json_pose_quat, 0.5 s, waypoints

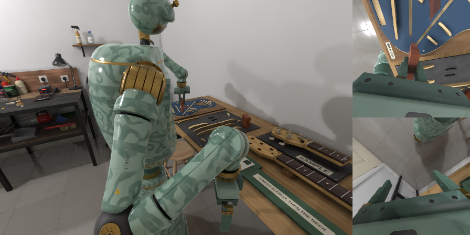R 241 -361 86, -1 1 -100, 18 98 1, 110. L 237 445 109, 0 -1 -100, 100 -8 0, 16. Base. Camera 101 -662 511, 7 90 -42, 99 -10 -4
{"right": {"position": [0.241, -0.361, 0.086], "rotation": [0.003, -0.089, -0.996, -0.003], "gripper": 0.110}, "left": {"position": [0.237, 0.445, 0.109], "rotation": [0.002, 0.736, 0.678, -0.003], "gripper": 0.016}, "base": [0.000, 0.000, 0.000]}

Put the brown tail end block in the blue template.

{"right": {"position": [0.242, -0.361, 0.086]}, "left": {"position": [0.152, 0.529, 0.104], "rotation": [-0.001, 0.612, 0.791, -0.003], "gripper": 0.000}}
